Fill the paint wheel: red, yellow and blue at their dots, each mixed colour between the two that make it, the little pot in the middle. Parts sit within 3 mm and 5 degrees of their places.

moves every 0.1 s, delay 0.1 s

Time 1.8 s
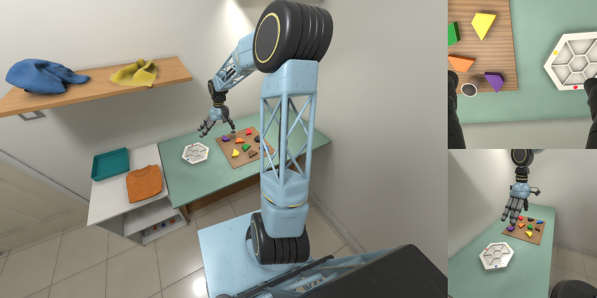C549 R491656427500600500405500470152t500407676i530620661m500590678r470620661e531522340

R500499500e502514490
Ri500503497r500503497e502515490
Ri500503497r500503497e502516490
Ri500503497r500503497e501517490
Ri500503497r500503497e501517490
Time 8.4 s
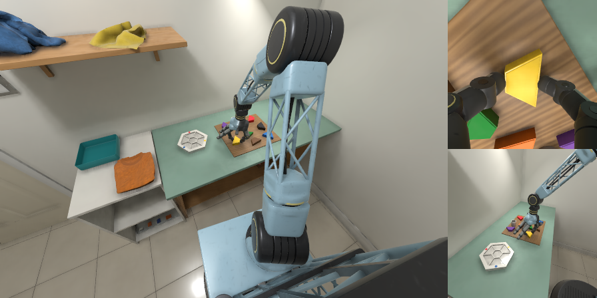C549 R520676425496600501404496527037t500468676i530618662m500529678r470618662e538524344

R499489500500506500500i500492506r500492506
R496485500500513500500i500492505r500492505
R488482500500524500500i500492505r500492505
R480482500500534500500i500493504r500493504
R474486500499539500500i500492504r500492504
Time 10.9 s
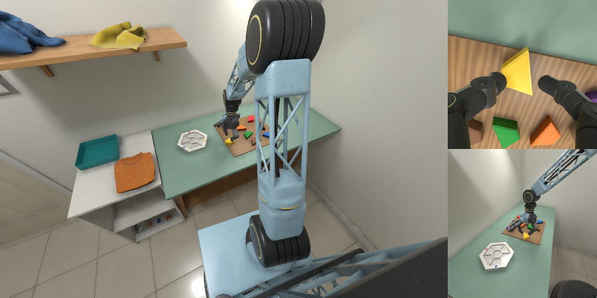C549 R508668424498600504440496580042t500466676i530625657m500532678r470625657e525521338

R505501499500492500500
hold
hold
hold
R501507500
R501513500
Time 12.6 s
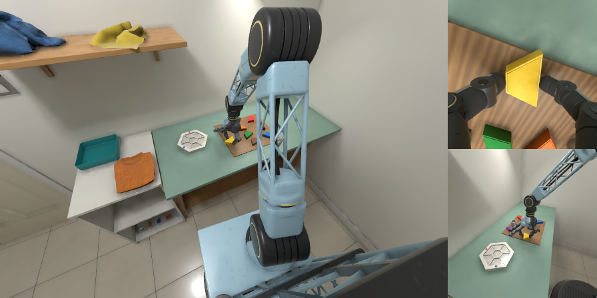C549 R510676424498600503432496573039t500468676i530625657m500530678r470625657e527523343

R500499500t500511497i500491508m500483495r500491508
R500495500t500511497i500492506m500483495r500492506
R500490500i500492506r500492506
R500485500i500493505r500493505
R500482500i500497502r500497502
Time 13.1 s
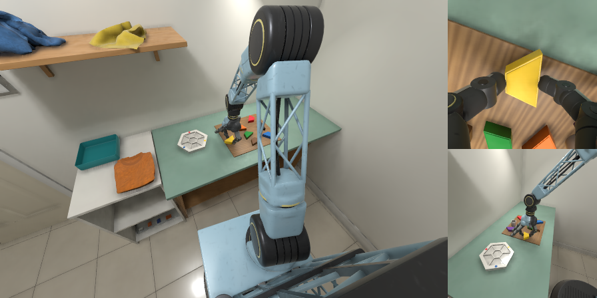C549 R509674424498600503432496573037t500468676i530610669m500529678r470610669e527523342

R500483500
R500487500
R500493500
hold
hold
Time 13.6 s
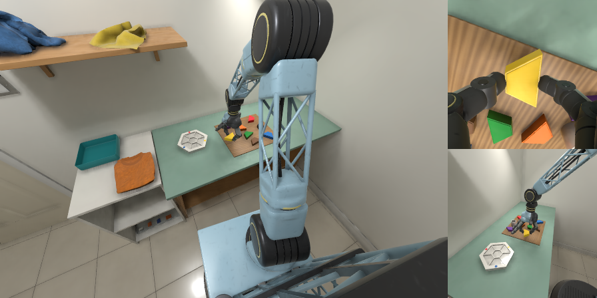C549 R509667424498600503432496573037t500468676i530605672m500529678r470605672e528520338

R501496499
R500491499
R494484500500505500500
R487480501499512500500
R479483501500524500500
R473490501500534500500
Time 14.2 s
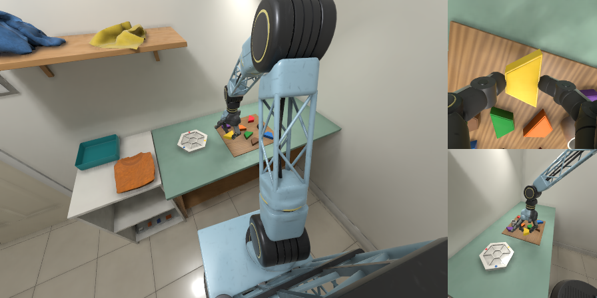C549 R506661424498600503441496581037t500468676i530605672m500529678r470605672e525518334

R470496501500540500500
R470499502500540500500
R470501501500540500500
R470502501500540500500
R469502501500541500500
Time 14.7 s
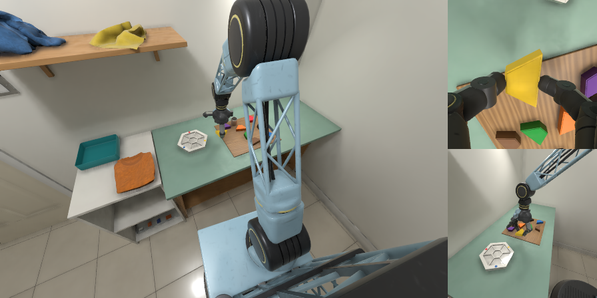C549 R493659425500600504499496600037t500468676i530605672m500529678r470605672e514519333

R470503502500541500500
R470504501500540500500
R470503501501540500500
R470504501501540500500
R470504502500540500500
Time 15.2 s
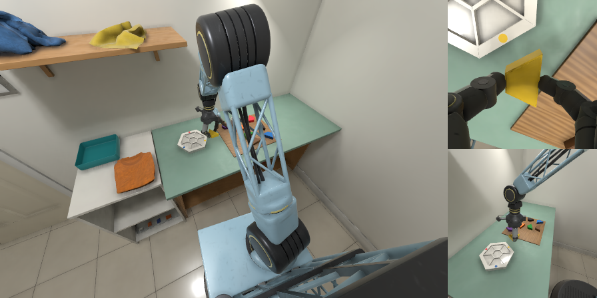C549 R477661425502600503566496575037t500468676i530605672m500529678r470605672e500523333

R471506502500540500500
R471506502500540500500
R475508501500537500500e479512503
R479509501500531500500e490510507
R486509501500522500500e494507507
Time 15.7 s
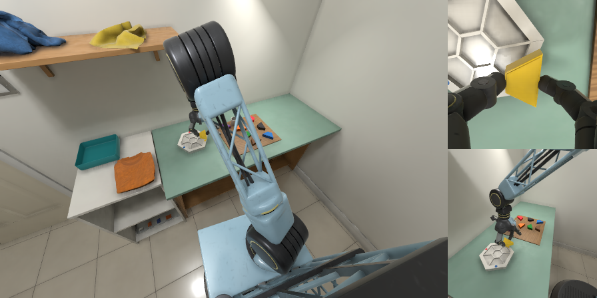C549 R463664426504600501599496514037t500468676i530605672m500529678r470605672e485530333

R491509500500514500500e494506505
R496508500500507500500
R499505500
hold
hold
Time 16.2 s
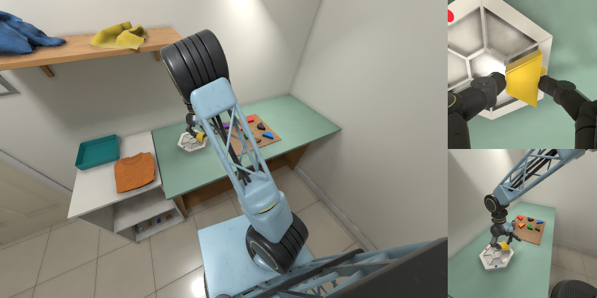C549 R458668426504600500599496491037t500468676i530605672m500529678r470605672e483533335

R501500500
hold
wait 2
R500501499500501500500
R500503499
R500504499
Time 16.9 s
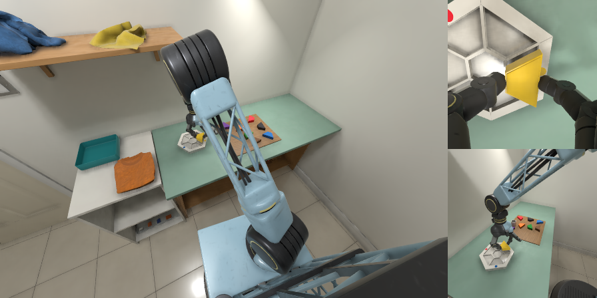C549 R458669426504600500599496490037t500468676i530605672m500529678r470605672e483533335

R500504499
R500505500
R500505500
R501505500
R501504499
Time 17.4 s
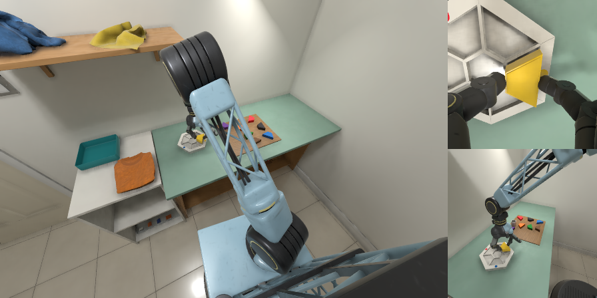C549 R458672426504600500599496490037t500468676i530605672m500529678r470605672e482534336

R500504500
R500505500
R500505500
R500505500
R500503500
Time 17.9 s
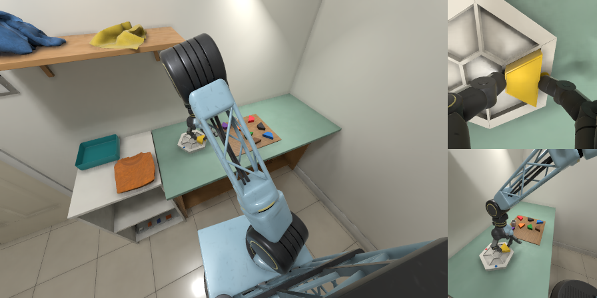C549 R458674426504600499599496490037t500468676i530605672m500529678r470605672e481535337

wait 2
Rt500509498i500502499m500487497r500502499
R500499500t500503499i500501500m500496499r500501500
Rt500499500m500501500
hold
R500499500t500499500
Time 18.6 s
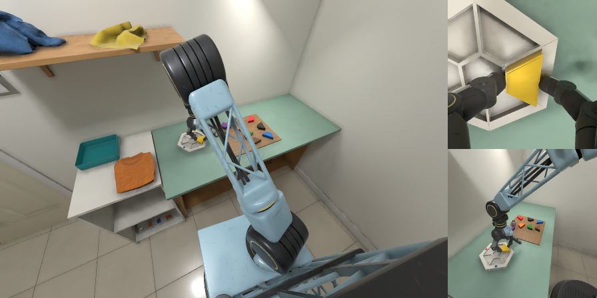C549 R458675426504600500599496490041t500467676i530605672m500531678r470605672e481535337

R500498500t500499500m500500499
R501495500t500497500i500502499m500503500r500502499
R501492500t500492500i500508495m500507500r500508495
R501488500t500492500i500512491m500508500r500512491
R503484501t500499500i500509493m500501500r500509493
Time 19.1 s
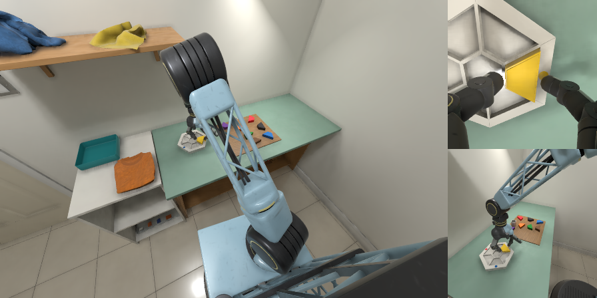C549 R458672426504600500599496490049t500463676i530609670m500535678r470609670e482535337

R517479503500502500500t500499500i500513489m500501500r500513489
R534477506500504500500i500513489r500513489
R552483509500507500500
R563492511500510500500i500508493r500508493
R568498512500512500500i500507494r500507494
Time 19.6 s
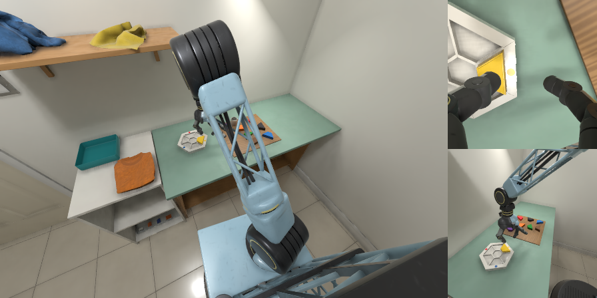C549 R478663429504600500598496481053t500461676i530618662m500537678r470618662e491529335

R569500513500512500500
R569501513500512499500i500504497r500504497
R569501513500513499500i500504496r500504496
R569501512500513500500i500502498r500502498
R568501512500512500500
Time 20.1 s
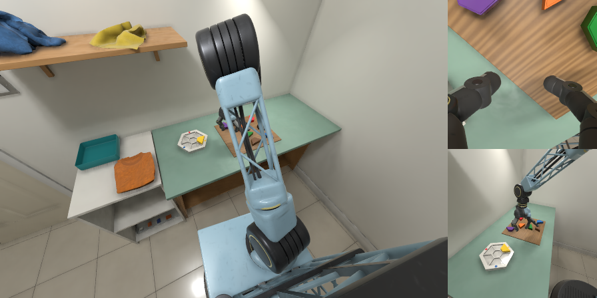C549 R510663435504600499592496461053t500461676i530623658m500537678r470623658e500528340

R561503511500511500500
R551505509500509499500
R540508507500507499500
R530510505500504500500
R517511503500502500500
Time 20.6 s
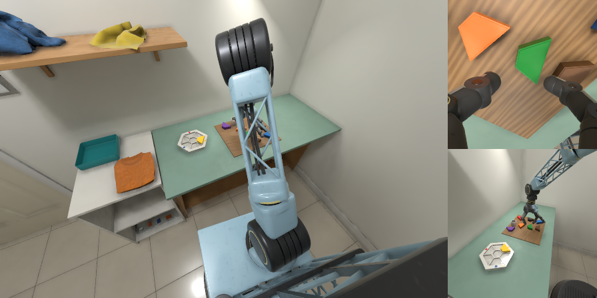C549 R537666440503600498585496447053t500461676i530624657m500537678r470624657e509531348

R507510501
hold
R500502500
hold
hold
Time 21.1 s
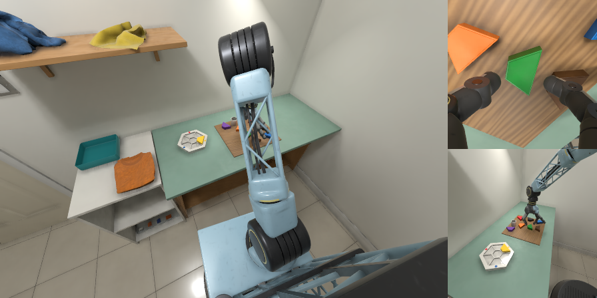C549 R540669440503600498584496446053t500461676i530624657m500537678r470624657e511533351

R500506500
R501512500
R501516500
R500514500t500502500m500498500
R500510500t500505500m500495500
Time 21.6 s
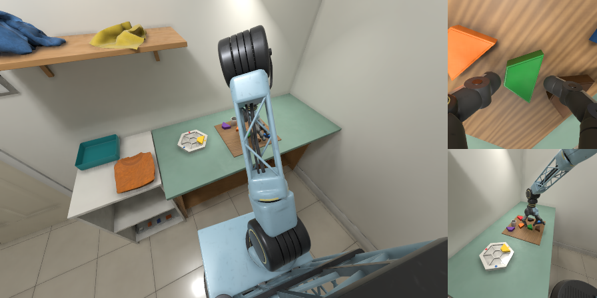C549 R540674440503600498584496446053t500461676i530624657m500537678r470624657e511534353

R500507500
Rt500505500m500495500
Rt500505500m500495500
Rt500505500m500495500
R500500500t500501500m500499500
Rt500504499i500498501m500494498r500498501
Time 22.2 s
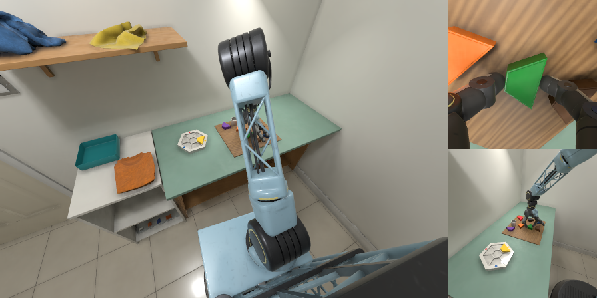C549 R540676441503600498584496446041t500467676i530624657m500531678r470624657e511536355

Rt500508497i500493506m500487496r500493506
Rt500511497i500493506m500483495r500493506
R500499500i500492506r500492506
R500494500i500492506m500483495r500492506
R498488499t500511497i500492506r500492506
R490480497500501500500i500492505r500492505
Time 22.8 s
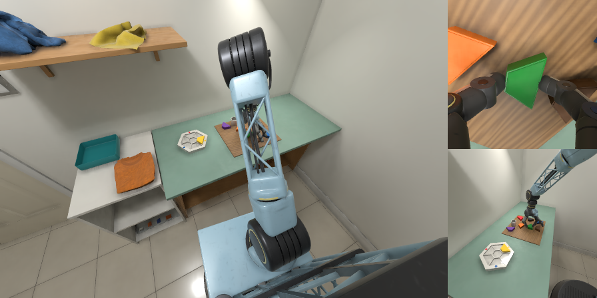C549 R540675441503600498584496446038t500468676i530614666m500529678r470614666e510535354

R478476494500502500500i500492505r500492505
R460479489500505500500i500492505r500492505
R445486484500508500500i500492505r500492505
R436492482500509500500i500492504r500492504
R433495481500509499500
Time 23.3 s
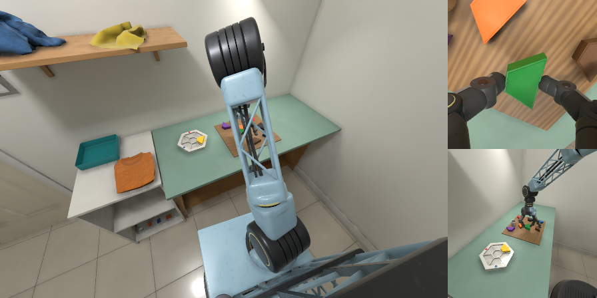C549 R518666435503600498578497438038t500468676i530600674m500529678r470600674e501529343

R434497481499509500500
R433497481499509500500i500496501r500496501
R433497481500509500500
R432497481500509500500e487497484
R433497481500509500500e498495490
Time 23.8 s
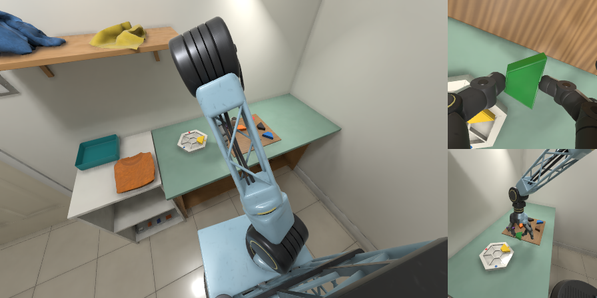C549 R487664426503600498568496427038t500468676i530594676m500529678r470594676e489529333

R437497483500509501500e502496494
R441499483500508501500e500499498
R449502485500507501500e498502500
R461505490500505500500e496503503
R471509492500503500500
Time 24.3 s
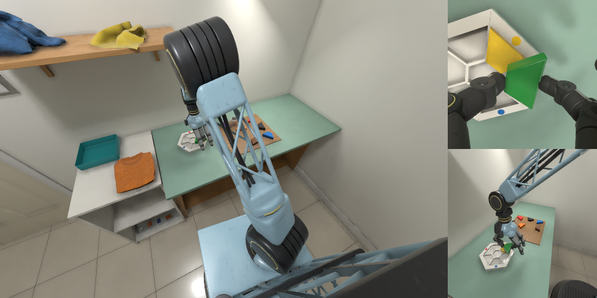C549 R457664417503600498557496418038t500468676i530594676m500529678r470594676e487527330

R484510496
R494509498
R500505500500500501500
R501502500
hold
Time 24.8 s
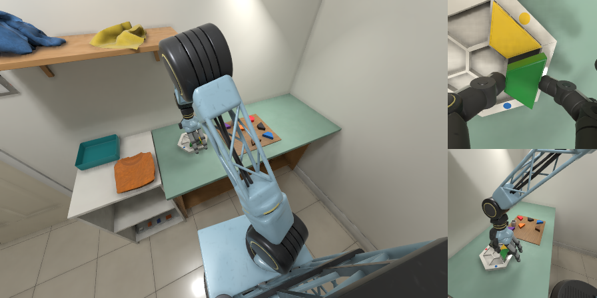C549 R451668415503600497555496417038t500468676i530594676m500529678r470594676e484530331

hold
R500501500
R500503500499502501500
R500504500
R500504501
R500504500
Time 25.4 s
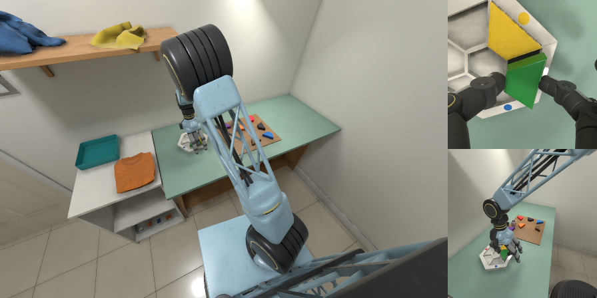C549 R451670416502600496554496416038t500468676i530594676m500529678r470594676e484530332

R500505500
R500505500
R500505500
R500505500
R500505500
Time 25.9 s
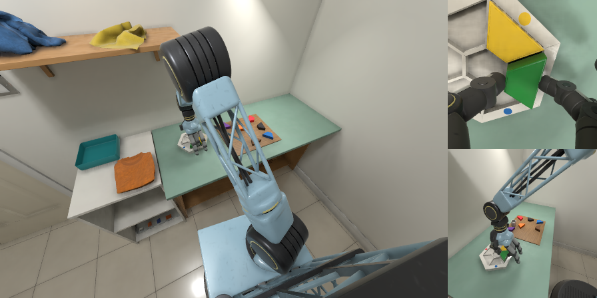C549 R451672416502600496554496416038t500468676i530594676m500529678r470594676e484531333

R500505500
R500505500
R500503500
hold
hold
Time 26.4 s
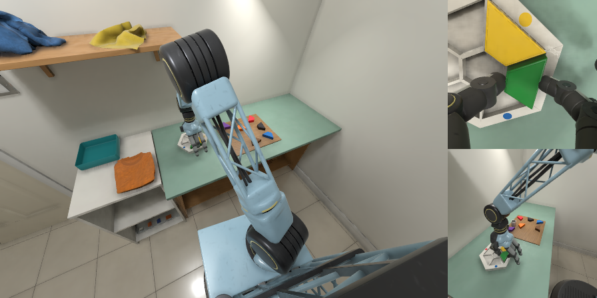C549 R451675416502600496554496416038t500468676i530594676m500530678r470594676e483532334

Rt500508498m500488497
Rt500503499m500496499
R500499500t500499500m500501500
hold
Rt500499500
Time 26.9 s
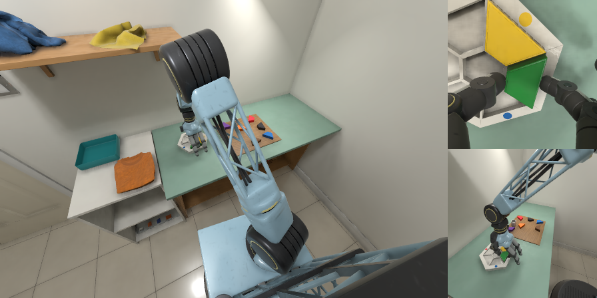C549 R451675416502600497554496416041t500467676i530594676m500531678r470594676e483532334

R500498500t500499500m500501500
R500495500t500497500i500504498m500503500r500504498
R501492500t500492500i500512494m500507500r500512494
R501488500t500492500i500516491m500507500r500516491
R503485501t500498500i500521488m500501500r500521488
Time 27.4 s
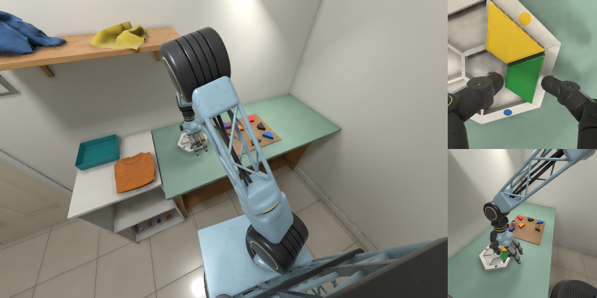C549 R451672416502600497554496416050t500463676i530601673m500536678r470601673e483532334

R514479507500502499500t500499500i500515491m500501500r500515491
R528476515500503499500i500511492m500499500r500511492e510493496
R544480524500506500500i500507494r500507494e511496501
R554488529500508500500i500506495r500506495
R559494533500509500500
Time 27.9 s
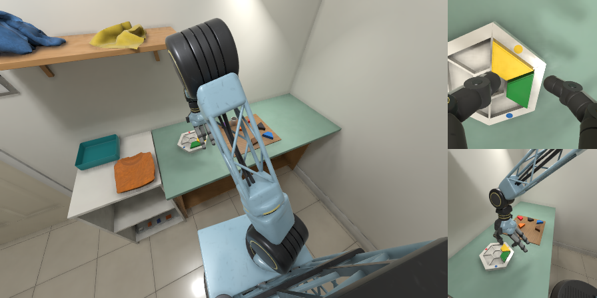C549 R464662423502600497549496413053t500461676i530621660m500537678r470621660e487528332

R561496533500509500500i500502498r500502498
R560498532500509500500
R559498532500509500500
R560497532500510500500
R560497532500510500500
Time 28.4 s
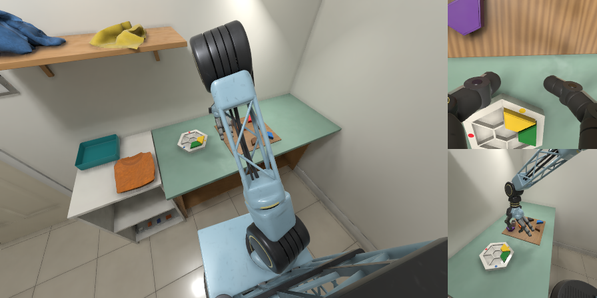C549 R495660439501600496534496406053t500461676i530624657m500537678r470624657e496531342

R560499532500509499500
R559500532501509499500
R552504528501508500500
R544509523501507500500
R530516517500505500500
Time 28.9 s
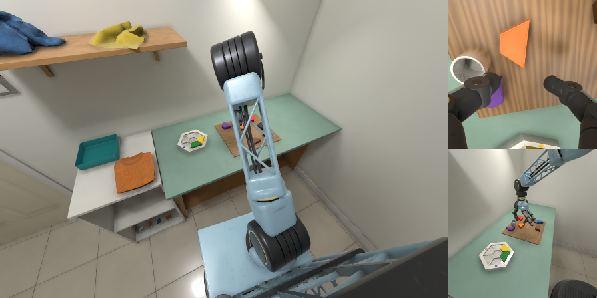C549 R525661456500600496518496402053t500461676i530624657m500537678r470624657e507539357

R519520510500504499500e509512516
R508518504e505507509
R503512501501500500500e501504504
Re499502501
R500501500
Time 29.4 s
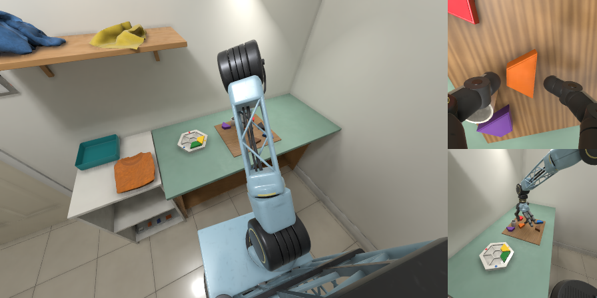C549 R531669459501600496515496401053t500461676i530624657m500537678r470624657e510543362

hold
hold
R499506499
R499512499
R499516499
R500514499t500501500m500498500
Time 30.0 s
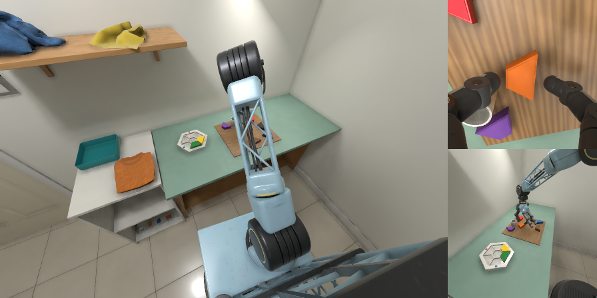C549 R530671458501600496515496401053t500461676i530624657m500537678r470624657e509544363

R500510499t500505500m500495500
R500507500
Rm500495500
Rt500505500m500495500
Rt500505500m500495500
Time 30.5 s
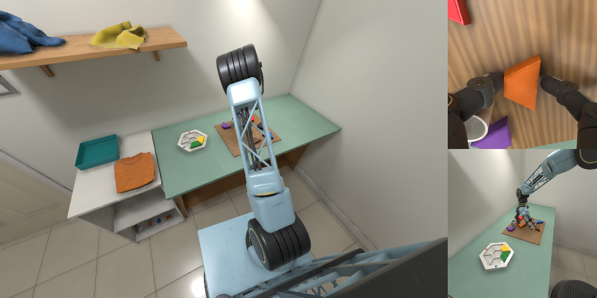C549 R530676458501600496515496401044t500465676i530624657m500532678r470624657e509546365

Rm500495500
Rt500501500m500497499
Rt500505498i500496504m500490497r500496504
Rt500509497i500493506m500485495r500493506
R500499500t500510497i500493506m500484495r500493506
R500496500t500511497i500492506m500484495r500492506
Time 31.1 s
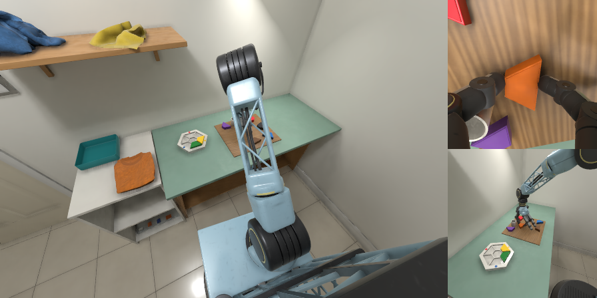C549 R530676458501600496515496401038t500467676i530622660m500529678r470622660e509546364

R500490500500499500500i500492506r500492506
R499481500500495500500i500492506r500492506
R497474499500488500500i500492505r500492505
R487468497500477500500i500492505r500492505
R476466494500467500500i500492505r500492505
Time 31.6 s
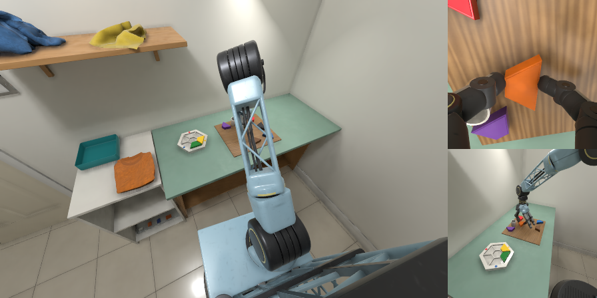C549 R530669458501600496523496403037t500468675i530610668m500529678r470610668e510543362

R462474491500461500500i500492505r500492505
R455485488500460500500i500492504r500492504
R450496487500460500500
R450500487500461500500
R449503488500461500500i500497501r500497501
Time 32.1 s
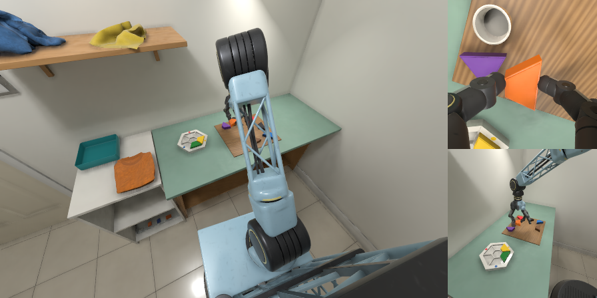C549 R511658454503600498577496437037t500468675i530598675m500529678r470598675e508535353

R449503488500461500500e496496494
R450503487500461501500
R451503487500461501500
R450503487500461501500
R450503487500460500500
